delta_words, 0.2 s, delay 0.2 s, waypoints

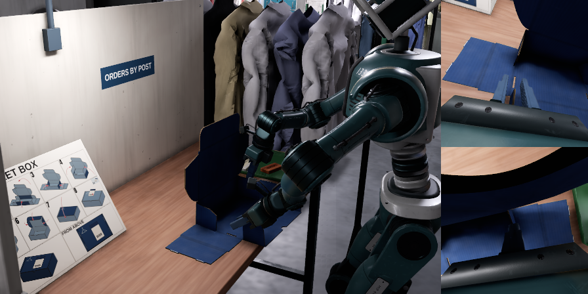R 105 654 1545, -26 95 17, 54 -1 84, 0. L 55 682 1268, -65 61 45, 53 -5 84, 26. Base. Camera 738, 0 34 94, 100 -1 0

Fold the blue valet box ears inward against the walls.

R down 3 away 1 tipright 1 open 1 L right 25 down 13 near 17 tipaway 8 ccw 1 tipleft 6 open 1 B499500500
